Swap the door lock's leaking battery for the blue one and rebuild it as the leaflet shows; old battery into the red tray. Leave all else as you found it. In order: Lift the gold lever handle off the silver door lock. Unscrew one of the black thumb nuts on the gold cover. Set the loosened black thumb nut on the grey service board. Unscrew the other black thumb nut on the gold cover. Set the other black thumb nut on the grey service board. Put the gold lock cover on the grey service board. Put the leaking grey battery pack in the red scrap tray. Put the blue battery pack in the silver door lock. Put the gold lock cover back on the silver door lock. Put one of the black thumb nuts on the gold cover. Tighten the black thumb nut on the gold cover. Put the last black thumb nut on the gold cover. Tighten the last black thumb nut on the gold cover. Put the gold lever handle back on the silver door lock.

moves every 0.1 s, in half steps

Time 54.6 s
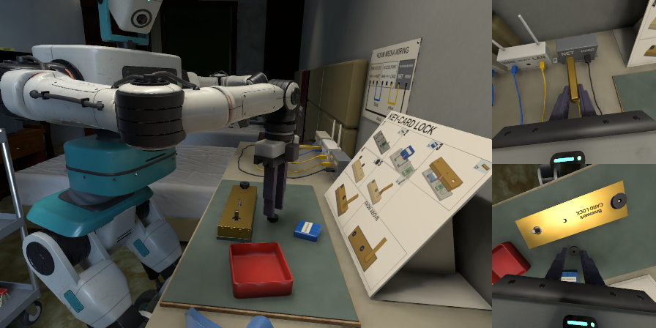C517 R520572401500600500556500583036e470510346 L550559499557582494490500401022e473508567

R495436507499526501506
R492454512499532501500
R490476519500534500500
R489492521500536500500
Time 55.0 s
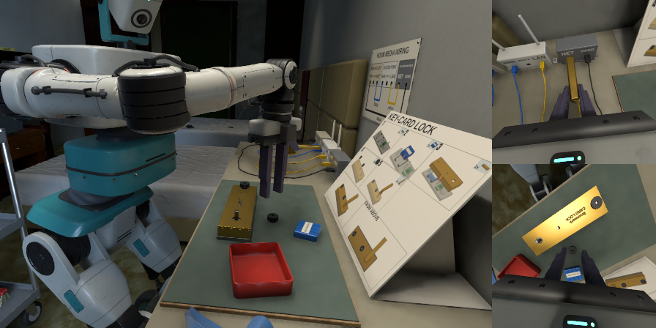C517 R518563404500600499574501567042e471505347 L550559499557582494490500401022e473508567

R487496522500536500500
R487498525500536500500
R487500525500536500500
R489502523500536500500
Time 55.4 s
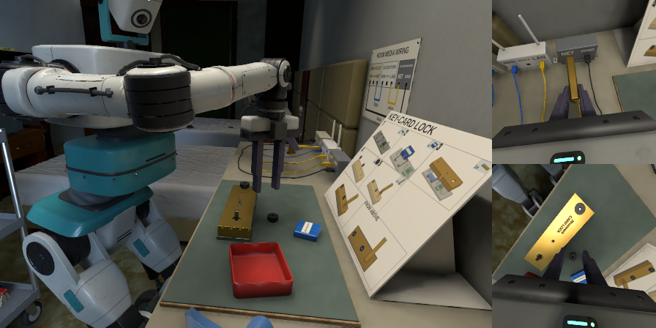C517 R515563410500600499590501543042e472505350 L550559499557582494490500401022e473508567

R487500522500536500500
R487500522500536500500
R489500523501536499500
R489500523501538499500
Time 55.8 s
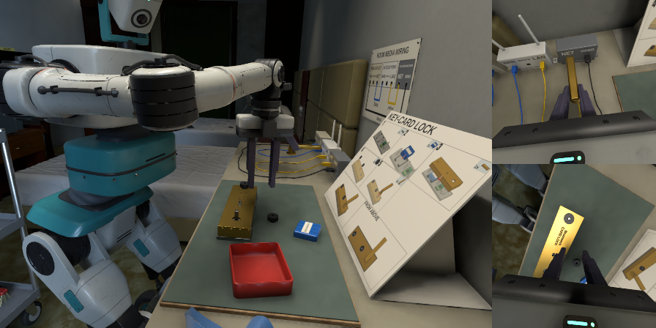C517 R513563415500600500599500516042e473505352 L550559499557582494490500401022e473508567

R489500523500538500500
R487500525500536500500
R486500523500536500500
R487500522500536500500
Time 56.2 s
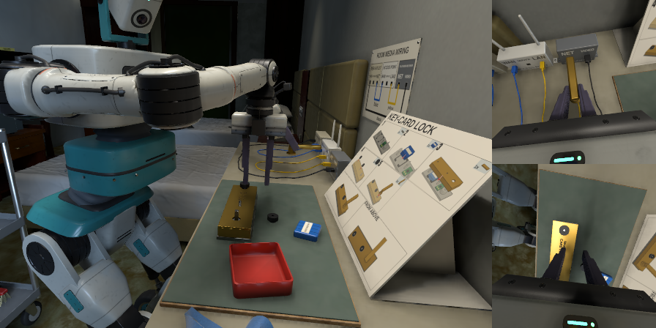C517 R510563420500600499599500488042e474505355 L550559499557582494490500401022e473508567

R487500522500536500500
R489500523500536500500
R489500523500536500500
R487500522500536500500
